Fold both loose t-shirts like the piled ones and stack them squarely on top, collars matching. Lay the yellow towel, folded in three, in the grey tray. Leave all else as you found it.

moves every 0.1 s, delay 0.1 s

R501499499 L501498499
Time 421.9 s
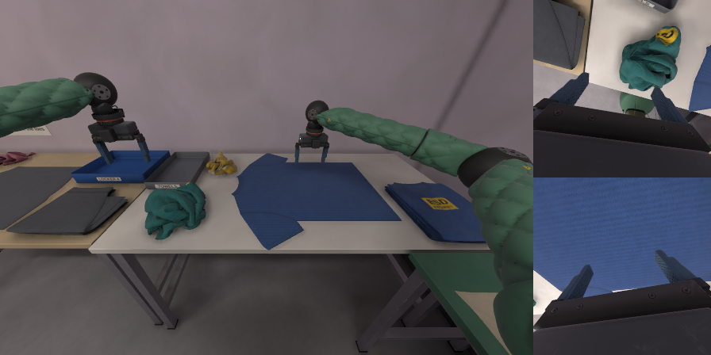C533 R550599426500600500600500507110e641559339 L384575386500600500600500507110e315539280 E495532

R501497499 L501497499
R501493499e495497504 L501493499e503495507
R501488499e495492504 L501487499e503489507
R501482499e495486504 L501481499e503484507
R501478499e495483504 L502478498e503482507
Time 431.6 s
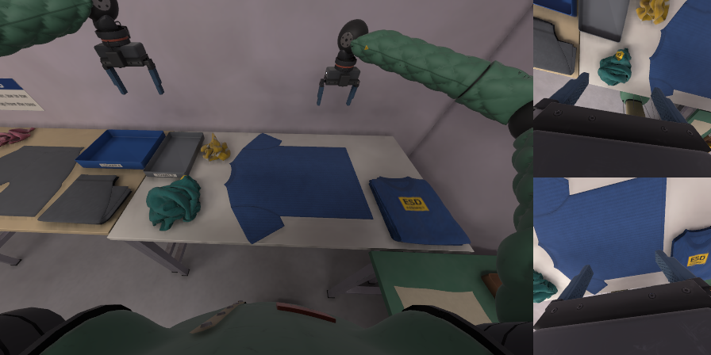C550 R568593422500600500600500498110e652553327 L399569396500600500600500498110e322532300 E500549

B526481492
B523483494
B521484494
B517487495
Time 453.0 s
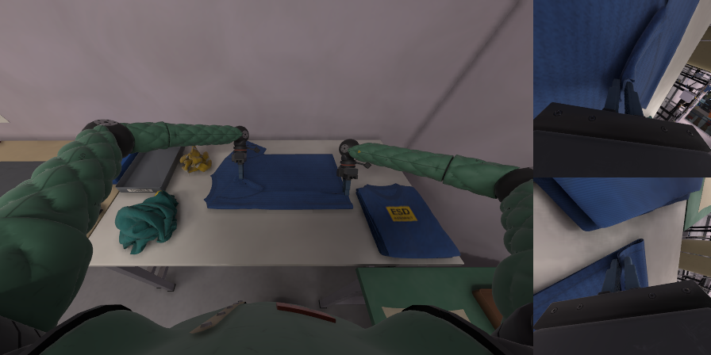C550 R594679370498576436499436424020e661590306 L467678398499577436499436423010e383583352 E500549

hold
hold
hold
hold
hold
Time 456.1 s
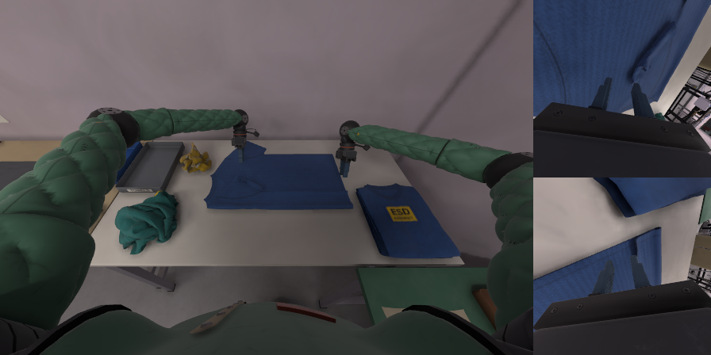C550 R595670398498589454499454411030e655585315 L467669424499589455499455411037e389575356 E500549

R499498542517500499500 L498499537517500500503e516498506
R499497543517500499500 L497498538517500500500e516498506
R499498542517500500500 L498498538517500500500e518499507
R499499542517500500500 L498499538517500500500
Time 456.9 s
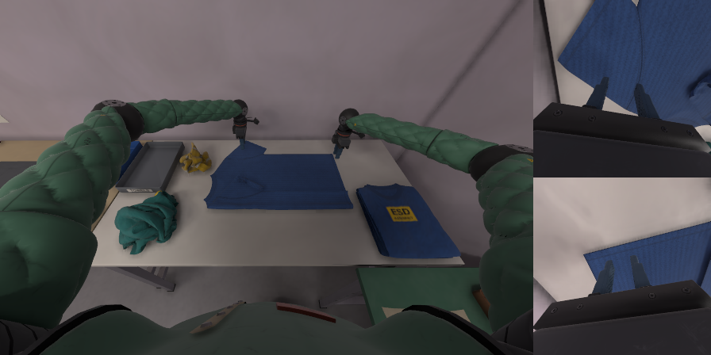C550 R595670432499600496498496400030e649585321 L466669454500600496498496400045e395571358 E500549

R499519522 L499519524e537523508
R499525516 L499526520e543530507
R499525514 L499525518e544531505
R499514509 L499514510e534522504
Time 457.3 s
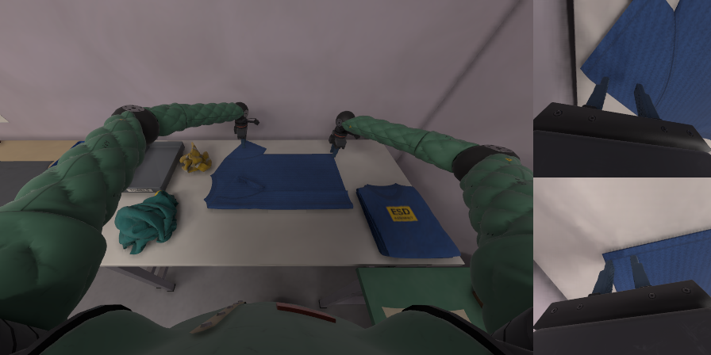C550 R595680440499600499498499400030e642589326 L466679464500600500498500400045e405578360 E500549

hold
hold
R499496497
L499498499
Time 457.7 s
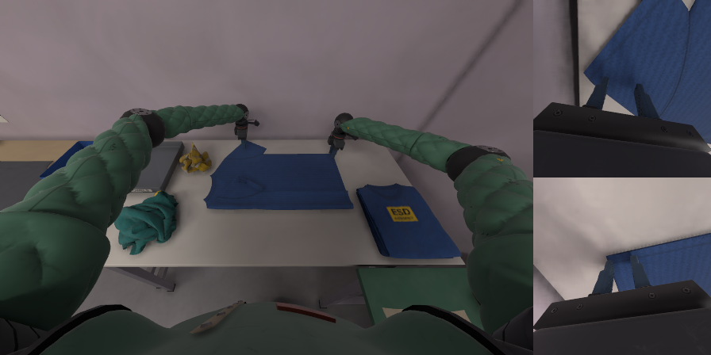C550 R595681441499600500498500400030e642590327 L466680465500600501498501400045e406579360 E500549

hold
R499500500
hold
hold
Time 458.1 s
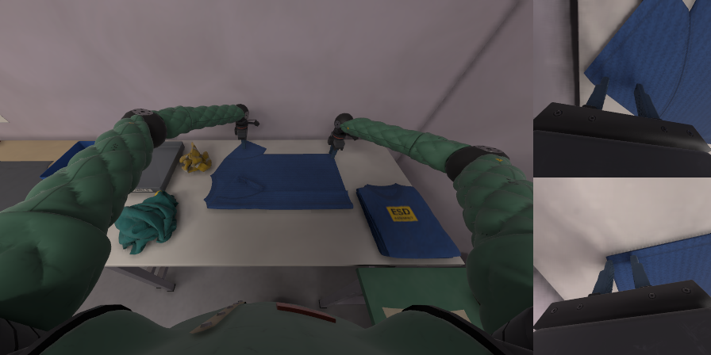C550 R595681441499600500498499400030e641590326 L466680465500600500498500400045e407579360 E500549

hold
R499500500501500499500 L498502499
R499502502 L497506500
L497506500
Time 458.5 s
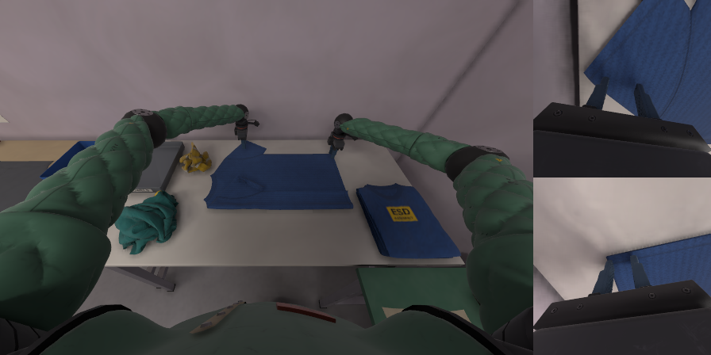C550 R595682442500600500498500400030e641590327 L466681466500600500499500400045e407580360 E500549

hold
R499498499
hold
hold
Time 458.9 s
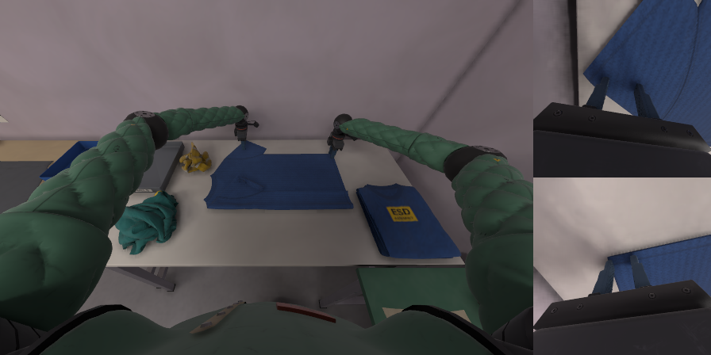C550 R595682442500600500498500400030e641591327 L466682466500600500498500400045e407581360 E500549

hold
R499497499
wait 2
R499497498
hold
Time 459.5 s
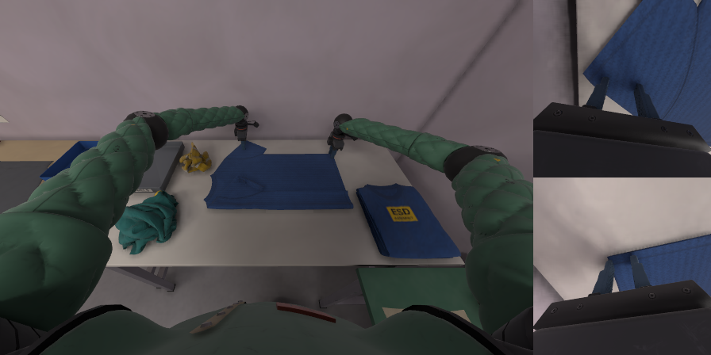C550 R595682442500600500498500400030e641590327 L466682466500600500498500400045e407581360 E500549

hold
R499499499 L499499498
R499500499 L499500498
R499501499 L499502498
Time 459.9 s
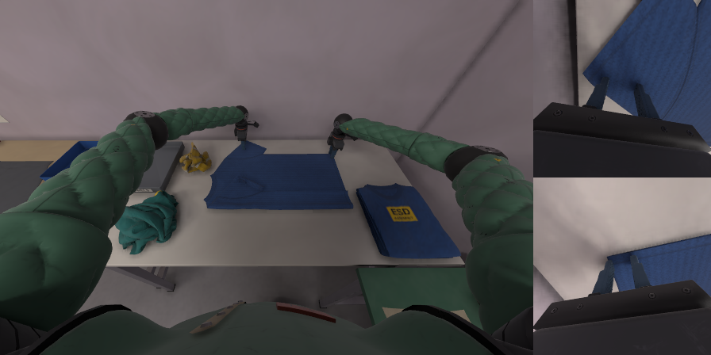C550 R595682442500600500498500400030e641591327 L466683465500600500498500400045e407581360 E500549

R499502499 L499502499
R499502499 L499502499
R499501499 L499502499
R499502499
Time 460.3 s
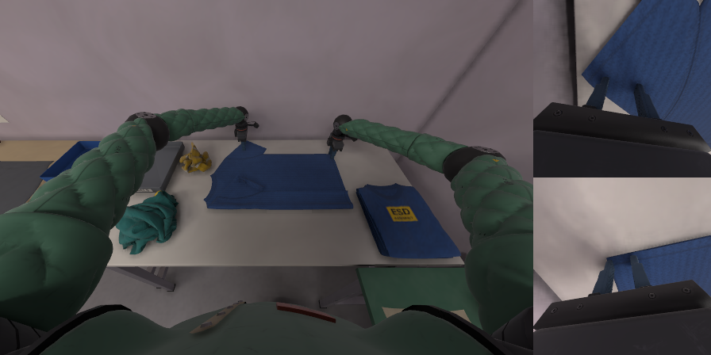C550 R595683442500600500498500400030e640591328 L466683466500600500498500400045e408582360 E500549

hold
hold
hold
hold
hold
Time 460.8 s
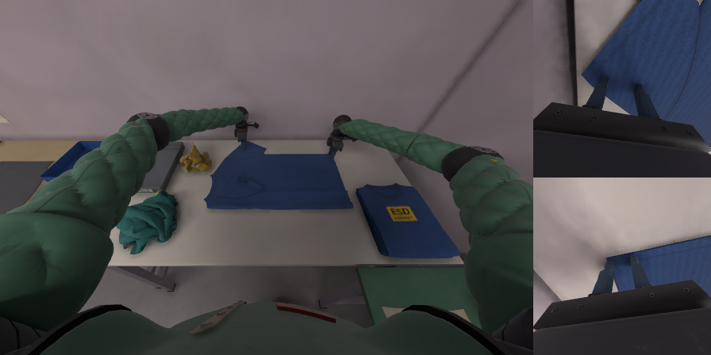C550 R595683443500600500498500400030e640591328 L466683466500600500498500400045e409582361 E500549

hold
R499501499500500500495 L499501498500500500490
R499501498 L499501497500500500490
R499501497501500500490 L499501495500500500490
R499501496501500500490 L499501495500500500495
R499501496501500500496 L499501495500500500490
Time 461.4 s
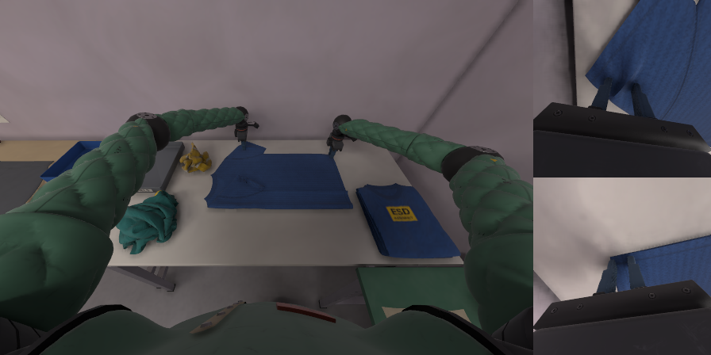C550 R595683442500600500498500400018e641591328 L466683465500600500498500400034e408582360 E500549

R499501496 L499501494
R499501496500500500496 L499501494500500500490
R499501496 L499501494
R500501496500500500496 L499501495500500500496
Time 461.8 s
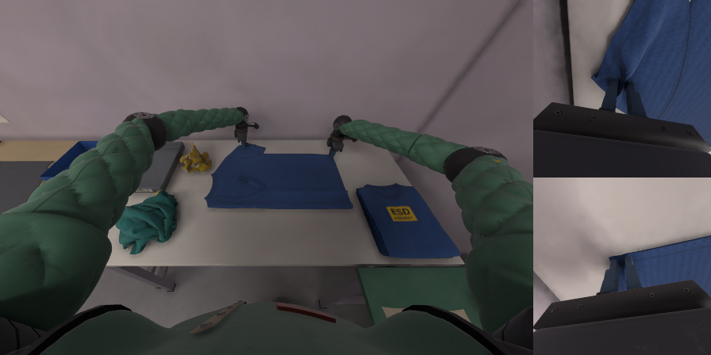C550 R595683441500600501498501400012e641591327 L466683464500600500498500400015e406582360 E500549

R500501496 L499501495
R500501496500501500497 L499502495500500500495
R500501496 L499501495
R500501496500500500500 L498501495
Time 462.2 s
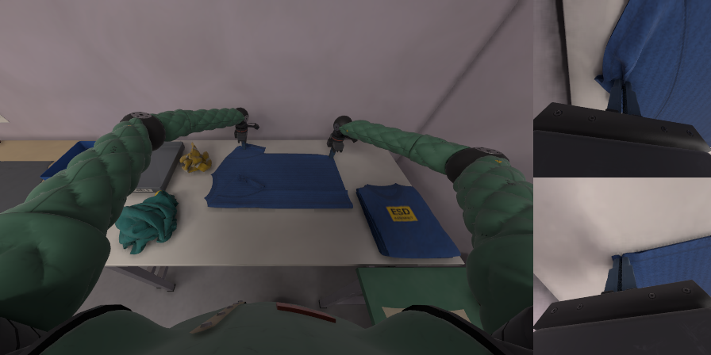C550 R595683440500600501498501400003e642591326 L466683463500600500498500400005e405581360 E500549

L499502494
R500501497
hold
hold
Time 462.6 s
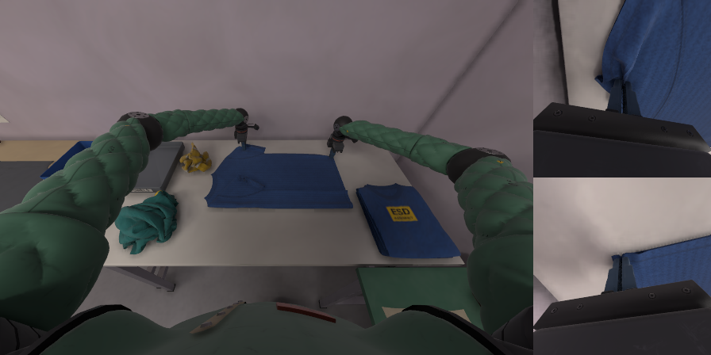C550 R595683440500600501498501400003e643591326 L466683462500600500498500400005e404581359 E500549

hold
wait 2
R500496496502500500500 L499491493502500500500
R500491494504500500500 L499480489504500500500
R500487491505500500500 L498472486506500500500
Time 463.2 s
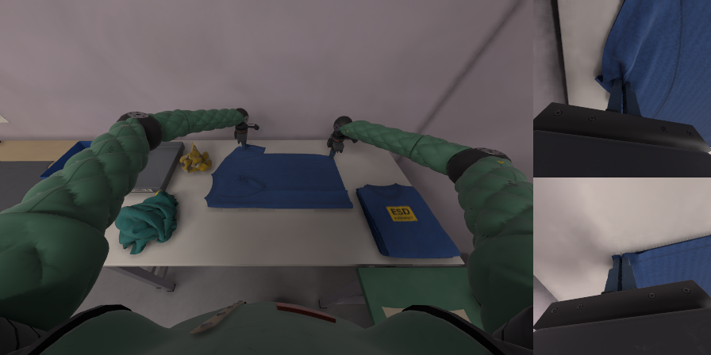C550 R595682438500600503498503400003e645590323 L466680459500600503498503400004e398578358 E500549

R499484491506500500500 L499470484506500500500e484484497
R500484490506500500500 L498471481506500500500e483484496
R499485490506500500500 L499473480506500500500e484486496
R499487489506500500500 L499477479506500500500e484490495
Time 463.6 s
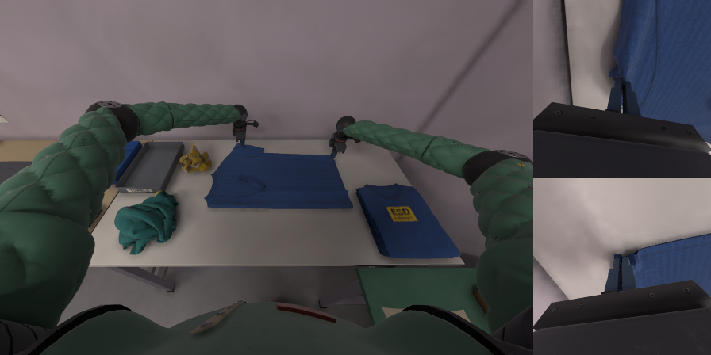C550 R595677435500599512498512401003e651588319 L465669453500599512498512401004e386569356 E500549

R499488489506500500500 L500477478506500500500e484489494
R499489488506500500500 L499478476505500500500e484490493
R498490487506500500500 L499480473505500499500e484490493
R499490486506500500500 L499482472506500499500
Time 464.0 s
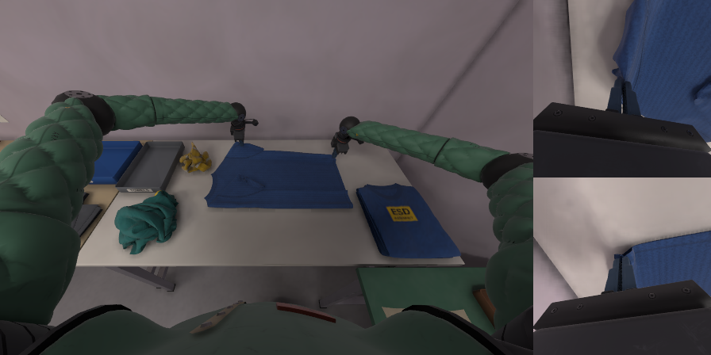C550 R595673430501598520498520402003e657586312 L465660443500598521498521402004e376561352 E500549

R499490485506500500500 L499484471506500500500
R499491485506500500500 L499487470505500500500
R499493485506499500500 L499489469505500500500
R499494485506500500500 L499492469506500500500e487497492
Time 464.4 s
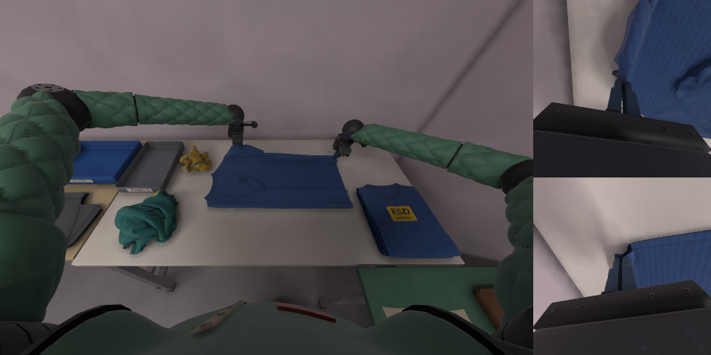C550 R595669425501596529498529404003e663585306 L465655431501596529498529404004e366557347 E500549

R499495484506500500500 L499494468506500500500e489498493
R499496484506500500500 L500495468506500500500e491500494
R499499483506500500500 L499499467505500500500e491504494
R499498484506500500500e501507497 L499500469506500500500e491505494
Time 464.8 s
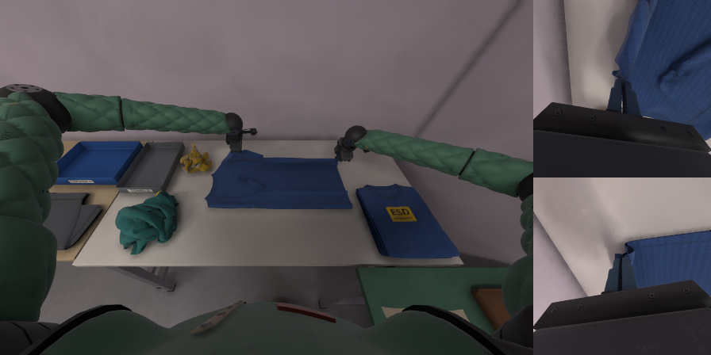C550 R595669419501593536498536407003e668585300 L465654420500593537498537407004e360556343 E500549

R498500484506500500500e505504491 L499503468506500500500e491508493
R499499485506500500500e504502491 L499505469506500500500e492509495
R499503485506500500500e503504492 L499509471506500500500e494512497
R499504486506500500500 L499511472506500500500e495513496
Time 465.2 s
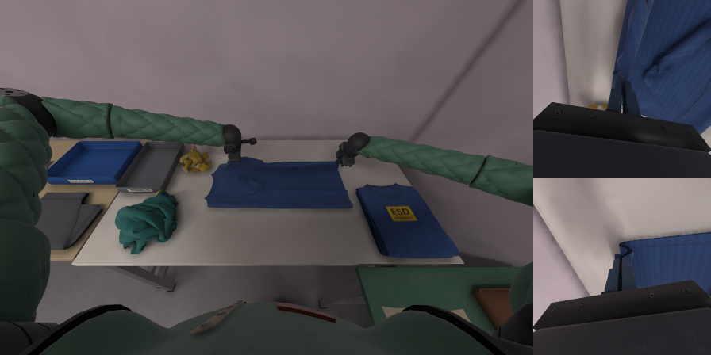C550 R594669413501590544498544410003e671585294 L465656408501589545498545411004e355558340 E500549

R499504487506499500500 L499513472505500500495
R499505487506500500500 L499515474505500500500
R499506487506500500500 L500517475506500500500
R499507489506500500500 L499518478507500500500
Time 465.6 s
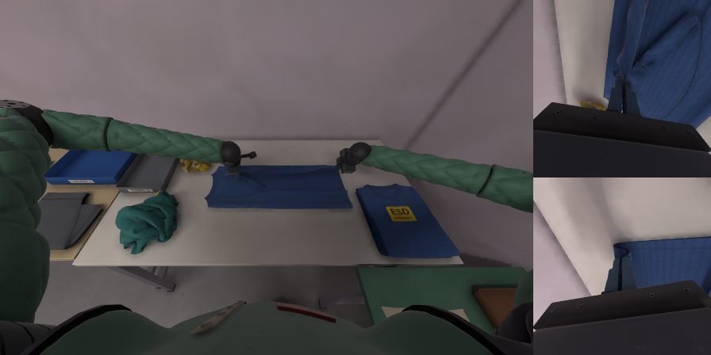C550 R594673408501585552498552415003e674586289 L465663396501585553498553415003e352565338 E500549

R498508490506500500500 L499519480506500499500
R499509491507500500500 L499521482506500499500e502520499
R499509491507500500500 L499523484506500500500
R499509493506500500500 L500523486507500500500
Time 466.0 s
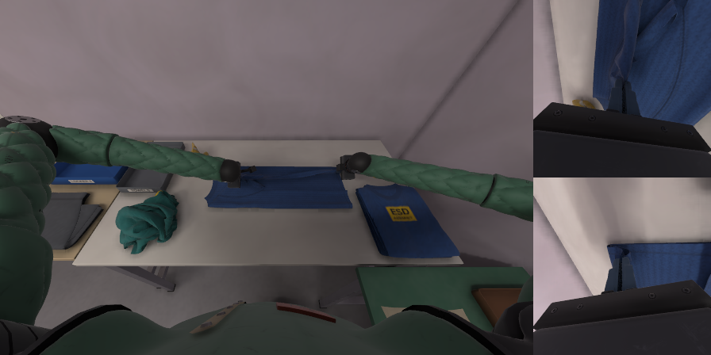C550 R594676405501581559498559419003e675589285 L465670389501581559499559419003e352573336 E500549

R499509494505500500500 L500521488506500500500
R499505496504500500500 L499514492504500500500
hold
hold
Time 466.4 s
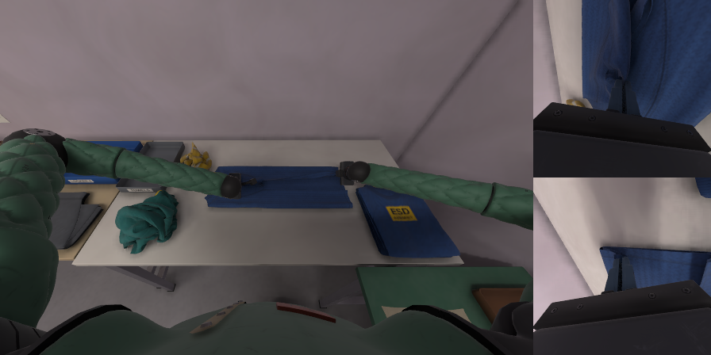C550 R594679403501577564498564423003e675591283 L465678385501577564499564423003e352579335 E500549

hold
hold
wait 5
R500499499500500499507 L499499499500500500510
L499499499500500500507
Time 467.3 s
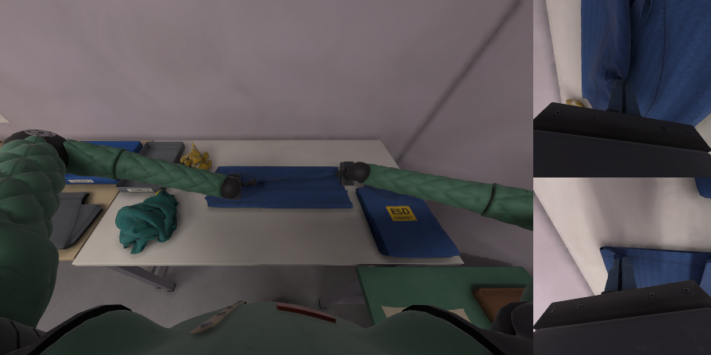C550 R594679403501577564498564423003e675591283 L465678385501577564499564423012e352579335 E500549

hold
R499498499
R499498499500500500510 L499499499500500500509
hold
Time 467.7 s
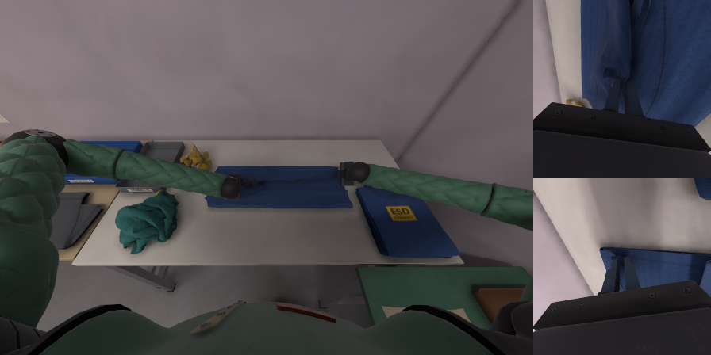C550 R594679403501577564499564423020e675591283 L464678385501577564499564423018e352579335 E500549

hold
hold
R499498499500500500510 L499499499500500500510
hold
hold
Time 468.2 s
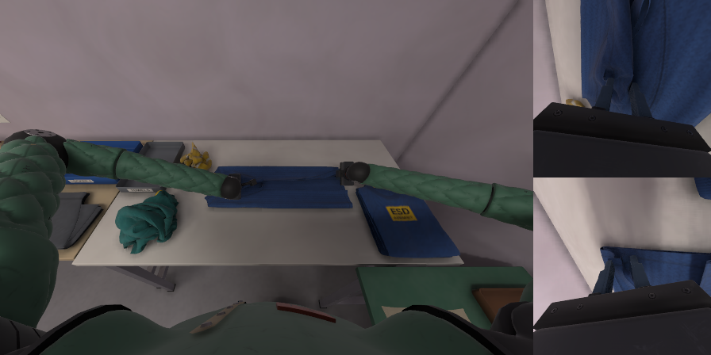C550 R594679403501577564499564423030e675591283 L464678386501577564499564423030e352579335 E500549

hold
R499496495 L500496495
R499490486 L500490486
R499484477 L499485478e496495498
R499482473 L499483474e496494498
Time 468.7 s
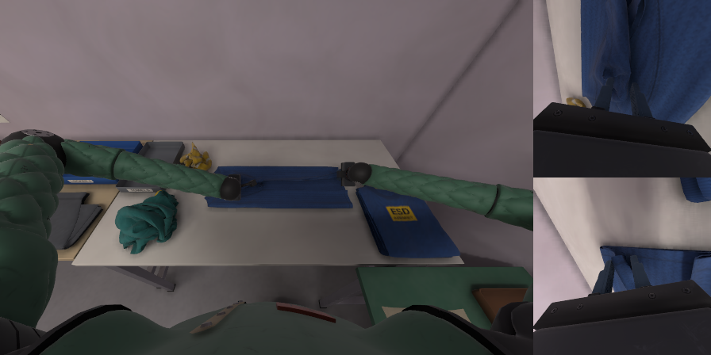C550 R593675396501577564499564423030e677589279 L464674379501577564499564423030e351578334 E500549

R500482474499498499500 L501482477499499499503e498495499
R501485478495495497500 L506484490496495497500e504494505
R502486482492492496503 L510484502493492495500e510494509
R503487483491491495500 L512484507491490495500
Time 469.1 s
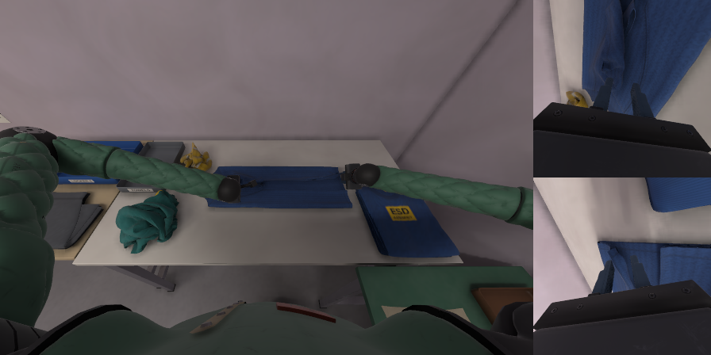C550 R594670390500580559506559420030e681584275 L467668376500580560506560420033e351575336 E500549

R503487482491490495505 L512483507490490495500
R502485481491490495500 L512483505491491495500
R503484481491490494500 L512483504491491495504
R503485480491491494500 L512483505491490494500
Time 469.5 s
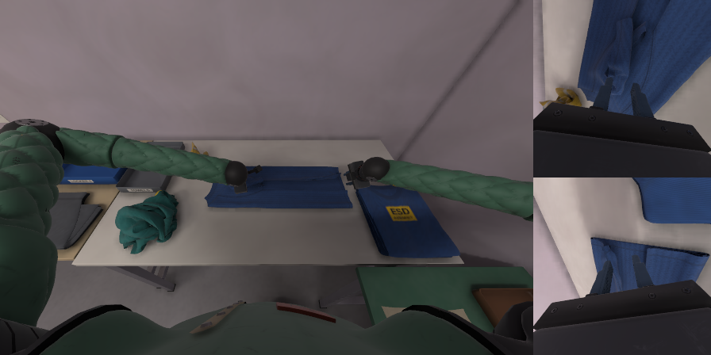C550 R596665382499588548522547415035e683578271 L472662379498588548521548414037e354573338 E500549

R503486482491491495503e501488502 L512482506491490494500
R504486482490490495500 L513483506491491495500
R504485482491490495500 L512483505492491495503
R503486481491491494500 L513483504491491495500
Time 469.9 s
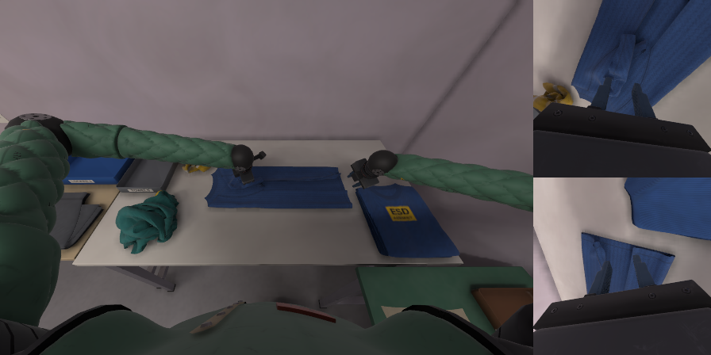C550 R597659373499594535538532413038e684573269 L478654381499594535538533413040e358571341 E500549

R502487484492492495500 L511485504493492495500
R501491490 L506491502496495497500
R500496496499499499503
R499498499500500500500
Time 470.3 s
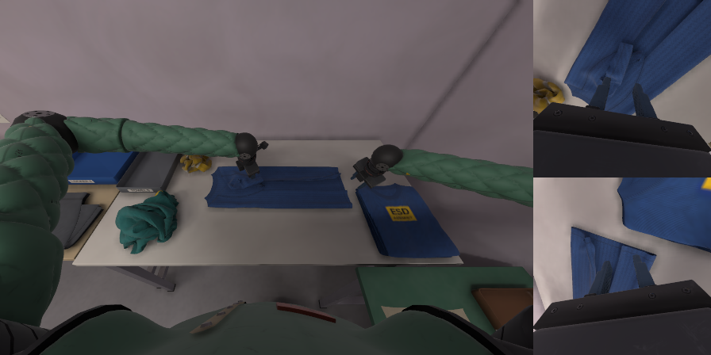C550 R598657370501596530544526414038e685571268 L481651382501596530544526414040e359570343 E500549

hold
hold
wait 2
R498501497498495499500 L515501507498495499500e522502514
R497504494496489498500 L531503516495489498500
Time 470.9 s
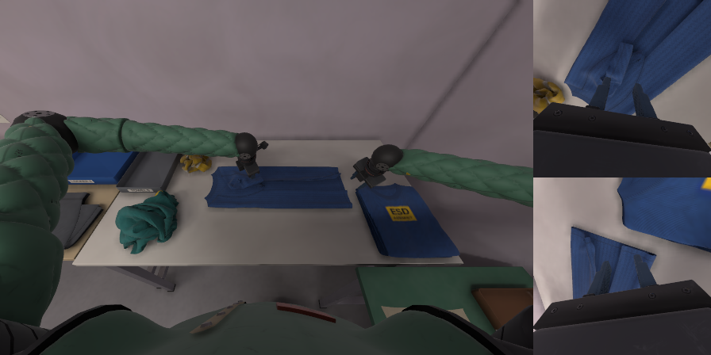C550 R598657370500596529545526414041e685571269 L481652383500596529545526414040e362570344 E500549

R497507494494486498500 L541504520494486498500
R497507494494486498500 L541505520494486498500
R496505493494486498500 L541504520495487498500
R495504492495487497500 L540504519495487498500e548512520
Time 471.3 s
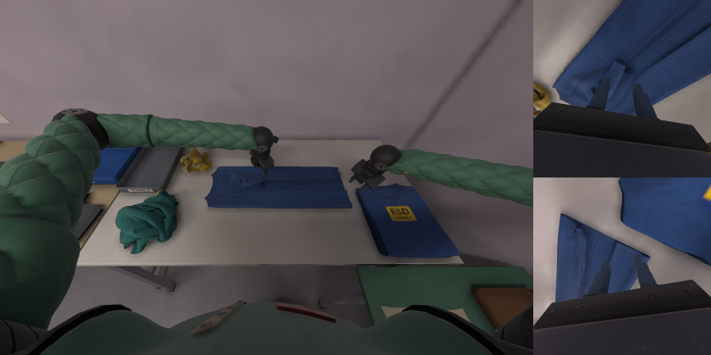C550 R597660368498598521561518423041e684572270 L498654391498598521561518423040e380575353 E500549

R495504493495487497500 L538504518495486498500e546512517
R496505493494486498500 L539503519495486497500e549512516
R497505493494486498500 L540503520495486497500
R497505493494487498500 L540503519495487498500
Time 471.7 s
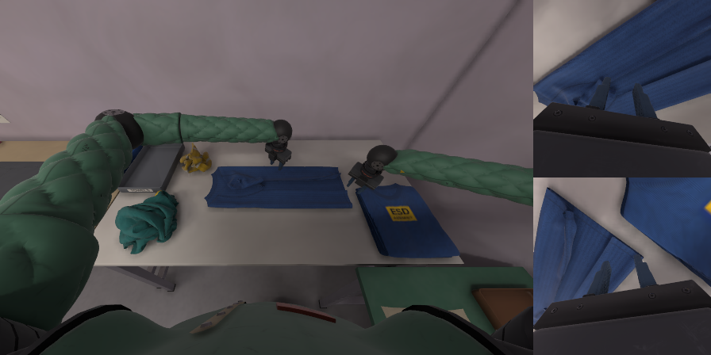C550 R595663365498599512577509437041e683572273 L517656400497599511577509437040e398579359 E500549

R497505493495487498500 L540504519495487498500
R496505493495487498500 L539504519495487498500
R497505493494487498500 L539503519495487497500e552511507
R497505493494487498500 L541503518496487497500
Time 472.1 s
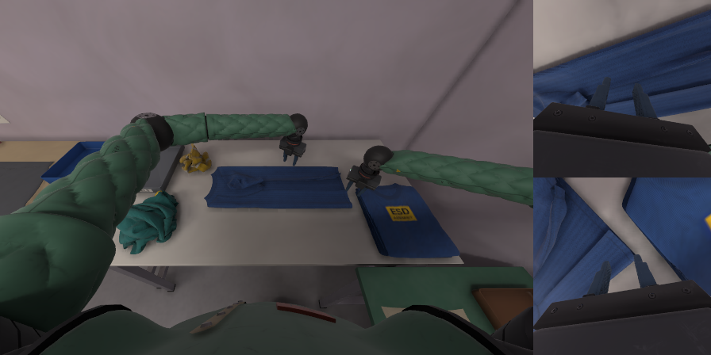C550 R594666362499600503588502453041e681573276 L534659408499600502588502453040e417584362 E500549

R497505495497487498500e494502513 L542506512498487498500
R497506497499488499500 L544509504499488499500
R498505499500489500500 L545510501500489500500
R499505499500490500500 L544510500501490500500
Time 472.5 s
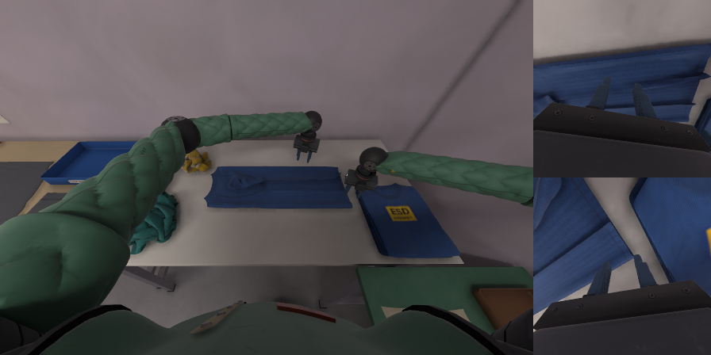C550 R593668361500600500594500467041e680574278 L550662411500600499594500467040e437588362 E500549

R498505499500489500500 L544510500501489500500e556509494
R498506499500489500500 L544510500501489500500e558508492
R498506500500489500500 L544510501501489500500e560509489
R498505500500489500500 L545510501501489499500e561510486
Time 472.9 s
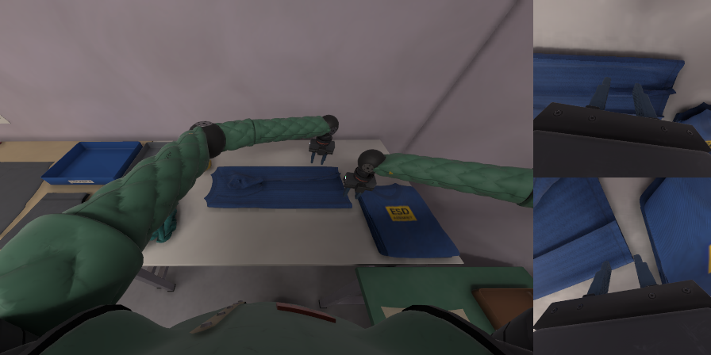C550 R593672361500600500598500482041e679575280 L569667412499600499598501482040e457591359 E500549

R498505499500489500500 L545510501501489499500e564508483
R498506499500490500500 L543512500501490500500e566508479
R498513499501494499500 L535520499501494500500e561513476
R498519499 L527527499e557514475
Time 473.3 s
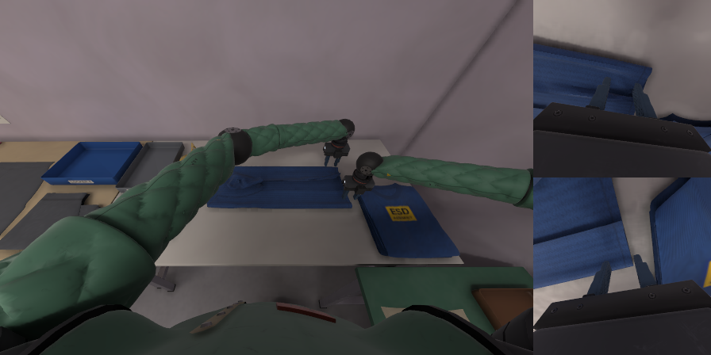C550 R592676362500600500600500497041e678576281 L589674412500600500600500498040e478594353 E500549

R499514498500499500500 L513521499
R499504499
hold
hold
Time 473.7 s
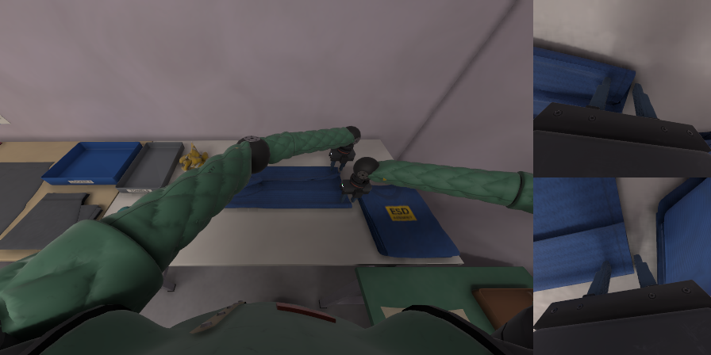C550 R591680361500600500600500498041e677577282 L592680412500600500600500498040e484596350 E500549

R495502499 L492502499
R493506500500501500500 L488506500
R493505500 L489505501
R497501500500500500497 L496500499
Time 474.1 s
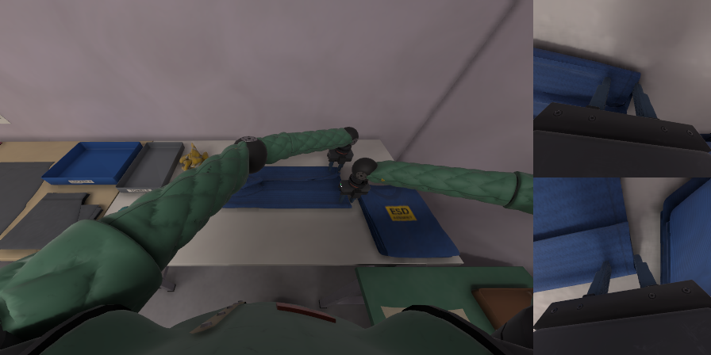C550 R590682362500600500600500498041e676578284 L589682413500600500600500498040e481597351 E500549

R499499499500500500496
R499498499500500500509
hold
R499498499
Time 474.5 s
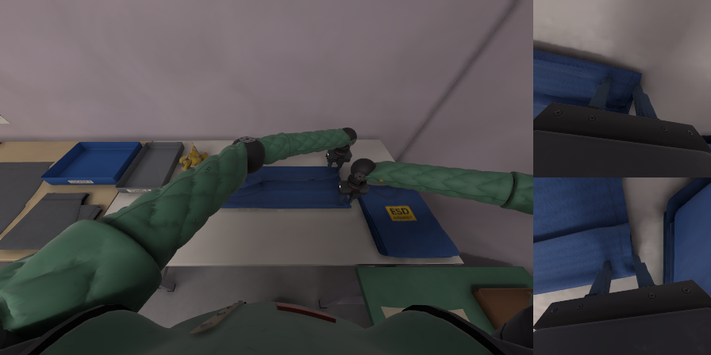C550 R590682362500600500600500498040e676579284 L589682412500600500600500498040e481597351 E500549

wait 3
R499499499
R499500499 L499500499
R499502499 L498501499
R499502499 L498502498
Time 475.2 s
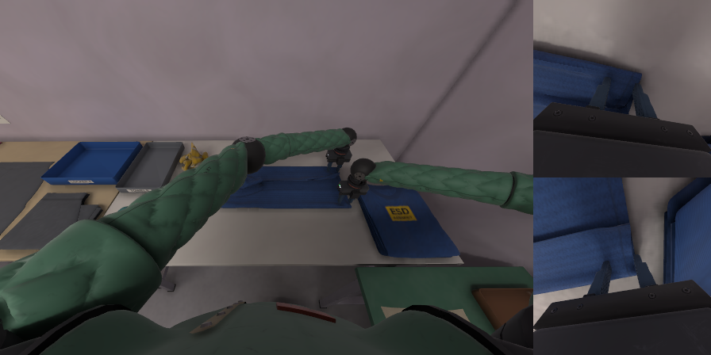C550 R590682362500600500600500498040e676579284 L589682413500600500600500498040e481598350 E500549

R499502499 L499502498
R499502499 L499502499
L499502499
hold
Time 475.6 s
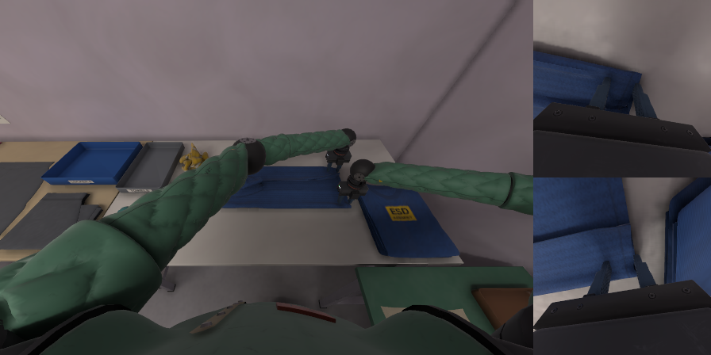C550 R590683362500600500600500498040e676579284 L589683413500600500600500498040e482598350 E500549

hold
R499502499
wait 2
R499502499500500500492 L499502498500499500492
R498501499 L498501498
R497501499500500500490 L497501498500500500490
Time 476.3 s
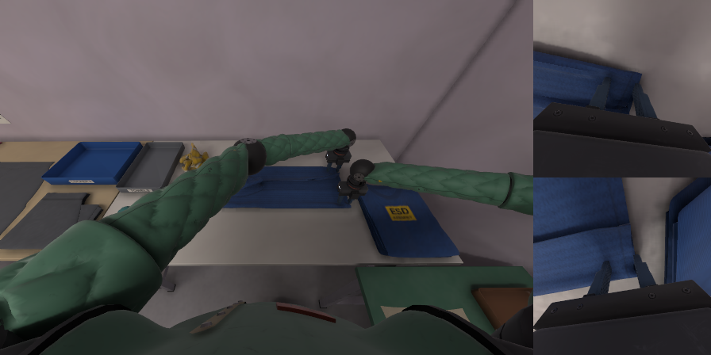C550 R590683362500600500600500498034e676579285 L589683413500600500600500499032e482598351 E500549

R497502499500500500492 L496502499500500500495
R497501499500500500490 L496501499500500500490
R497501498 L495501499
R497502498500500500495 L495502498500500500496
